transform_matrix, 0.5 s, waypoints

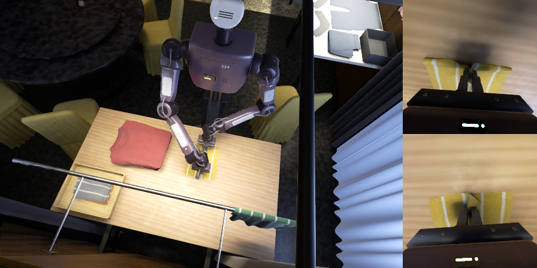R 447 10 820, 5 0 -100, 2 -100 0, 8. L 284 8 821, 17 0 -99, -2 100 0, 8. Base. Camera 905 52 2265, -45 -6 -89, -21 98 4
right matrix: 0.998 0.025 0.055 0.447 0.025 -1.000 0.001 0.010 0.055 0.001 -0.999 0.820; gripper: 0.008
left matrix: -0.985 -0.023 0.170 0.284 -0.023 1.000 0.000 0.008 -0.170 -0.004 -0.986 0.821; gripper: 0.008
base: 0.000 0.000 0.000

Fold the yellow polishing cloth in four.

right matrix: 0.998 0.009 0.064 0.446 0.006 -0.999 0.041 0.008 0.064 -0.040 -0.997 0.858; gripper: 0.004
left matrix: -0.980 -0.008 0.197 0.283 -0.007 1.000 0.004 0.009 -0.197 0.003 -0.980 0.856; gripper: 0.004
